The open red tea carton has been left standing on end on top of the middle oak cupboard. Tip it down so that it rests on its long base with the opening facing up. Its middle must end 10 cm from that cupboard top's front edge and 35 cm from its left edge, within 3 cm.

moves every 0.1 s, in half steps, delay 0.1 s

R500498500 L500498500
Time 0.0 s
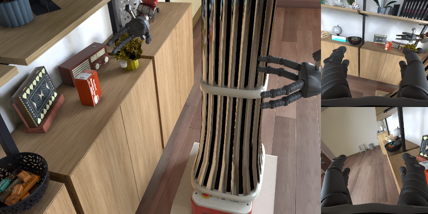C537 R462623512475507404410534526126t518426647i518574647m482574647r482426647e505550605 L560618427402507520519488597126t518574647i518426647m482426647r482574647e656555457

R500504500503504501500t500504500i500496500m500496500r500504500
R497512499507512500500t500505500i500495500m500495500r500505500
R494522499513520499500
R494530501519526500500t500503501i500495502m500495502r500505502
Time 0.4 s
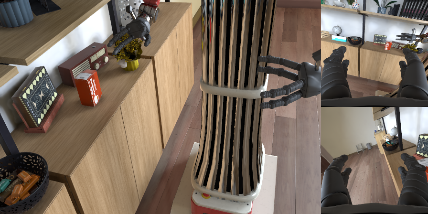C537 R462625512469511405411533533123t518431647i518569647m482569647r482431647e507551604 L560618427402507520519488597126t518574647i518426647m482426647r482574647e656555457

R490538504523528500500t500515503i500477504m500477504r500523504
R487540506527526498500t500501499i500500499m500500499r500500499
R479542508529522494500t500507501i500489501m500489501r500511501
R475544509531520493500t500493498i500511497m500511497r500489497
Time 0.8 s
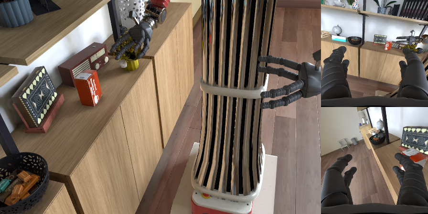C537 R459634513452527417420526554106t518438648i518559649m482559649r482441649e519553601 L560618427402507520519488597126t518574647i518426647m482426647r482574647e656555457

R470542509531518490500
R470540509533516489500
R469538510535514488500
R469538510532514487500
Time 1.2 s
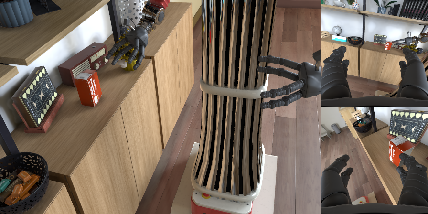C537 R452645516445549432430517569118t518433647i518567647m482567647r482433647e523555596 L560618427402507520519488597126t518574647i518426647m482426647r482574647e656555457

R469536507531512485500
R468532506533512484500
R470530505535512485500
R471530502534512486500e486528462
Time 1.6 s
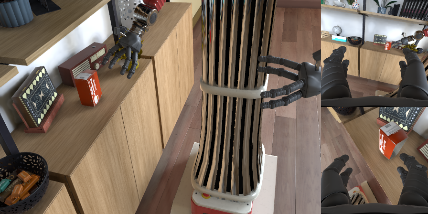C537 R445653518446569452438506578119t518432647i518567647m482567647r482433647e523559591 L560618427402507520519488597126t518574647i518426647m482426647r482574647e656555457

R472528501533512484500e478528462
R472524501533512484500
R477518500527510486500
R486512500520508490500
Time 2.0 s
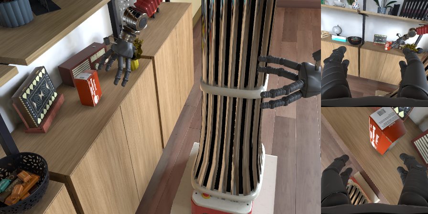C537 R439660519452584474444493583119t518432647i518567647m482567647r482433647e519566582 L560618427402507520519488597126t518574647i518426647m482426647r482574647e656555457

R494506501513506494500
R498500501
hold
hold
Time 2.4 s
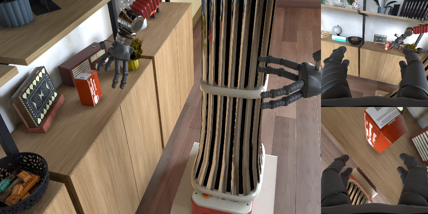C537 R438661519454587482447489584119t518432647i518567647m482567647r482433647e517568577 L560619427402507520519488597126t518574647i518426647m482426647r482574647e656555457

hold
hold
hold
hold
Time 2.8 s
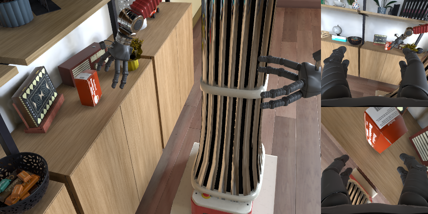C537 R438661519454587482447489584119t518432647i518567647m482567647r482433647e517568577 L560619427402507520519488597126t518574647i518426647m482426647r482574647e656555457

R500496500
hold
hold
hold
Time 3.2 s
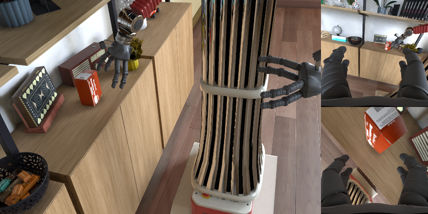C537 R438661519454587482447489584119t518432647i518567647m482567647r482433647e517568577 L560618427402507520519488597126t518574647i518426647m482426647r482574647e656555457

hold
L501502502
Re501506506 L500506500e499508498
Re501512509 L500512500e501514497
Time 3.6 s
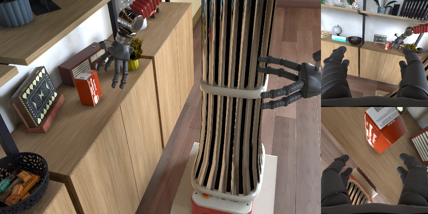C537 R438661519454587482447489584119t518432647i518567647m482567647r482433647e517568577 L560619427402507520519488597126t518574647i518426647m482426647r482574647e656555457

R500496500e504514510 L500514500e502516499
Re504516510 L500516500e502520499
Re505518511 L500520500e501524497
Re505522511 L500526500e501528497
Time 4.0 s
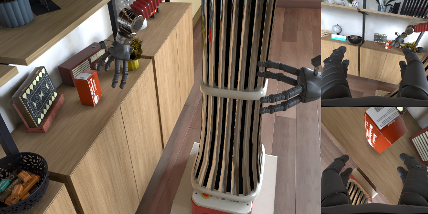C537 R438661519454587482447489584119t518432647i518567647m482567647r482433647e518571579 L560623427402507520519488597126t518574647i518426647m482426647r482574647e656558457

Re506524513 L500530500e499530498
Re506526513 L501532502e499534498
Re506528513 L501534502e502536499
Re506532513 L500538500e502540499
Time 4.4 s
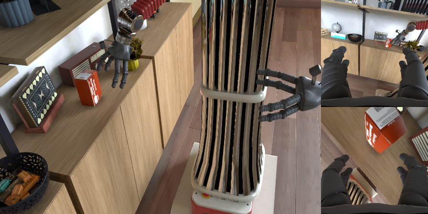C537 R438661519454587482447489584119t518432647i518567647m482567647r482433647e519576582 L560630427402507520519488597126t518574647i518426647m482426647r482574647e656565456

Re504534514 L500538500e501542497
Re504532514 L500538500e499540498
Re503534512 L501542502e497542499
Re503532512 L498542501e497542499
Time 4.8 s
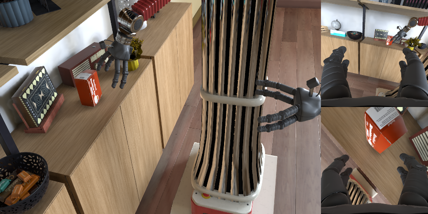C537 R438661519454587482447489584119t518432647i518567647m482567647r482433647e520583585 L560639427402507520519488597126t518574647i518426647m482426647r482574647e656573456

Re502534511 L500544500e496544500
Re502536511 L500544500e496544500
Re502536511 L500544500e497542499
Re499534510 L500540500e499542498
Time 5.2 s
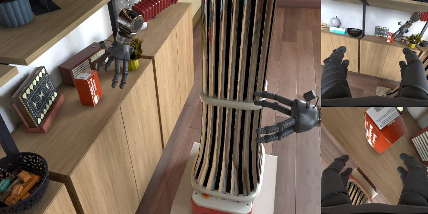C537 R438661519454587482447489584119t518432647i518567647m482567647r482433647e520591587 L560649427402507520519488597126t518574647i518426647m482426647r482574647e655583456

Re499536510 L501542502e499542498
Re498536508 L501540502e501540497
Re498536508 L500538500e502540499
Re498536508 L500536500e503540498
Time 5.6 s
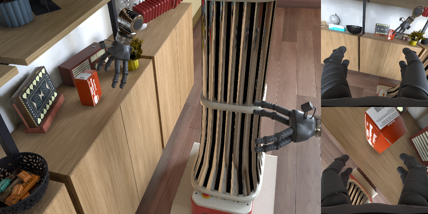C537 R438661519454587482447489584119t518432647i518567647m482567647r482433647e520598589 L560659427402507520519488597126t518574647i518426647m482426647r482574647e655592455

Re497536507 L500532500e506536499
Re495536508 L500530500e508536497
Re494532506 L500526500e506532499
Re496524505 L500522500e502526499
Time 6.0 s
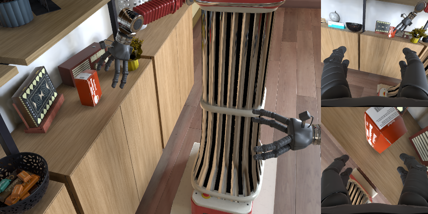C537 R438661519454587482447489584119t518432647i518567647m482567647r482433647e519606591 L560666427402507520519488597126t518574647i518426647m482426647r482574647e656600455

Re497518502 L500518500e499520498
Re498516501 L500516500e499518498
R500500500 L498512501e500514500
L500506500e500508500
